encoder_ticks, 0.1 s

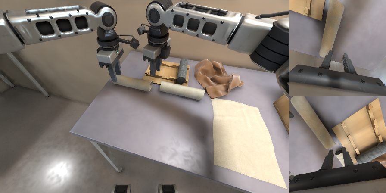R joints 91 14 -88 71 87 -91 3, 531 -45 94, 7 -1 -100, 81 -58 6, 28. L joints 95 27 -95 81 95 -88 -49, 509 116 85, 0 0 -100, -97 22 0, 34. Torso joints 378. Base. Head 0 49. Camera 118 0 398, 66 0 -75, 0 -100 0
3085,2204,1049,2851,3035,1011,2077,28,3130,2350,963,2970,3127,1049,1494,34,378,0,0,2048,2047,2602

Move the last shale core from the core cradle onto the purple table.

3096,2236,1042,2878,3029,1012,2152,30,3145,2371,950,3044,3137,1059,1574,36,378,0,0,2048,2047,2602
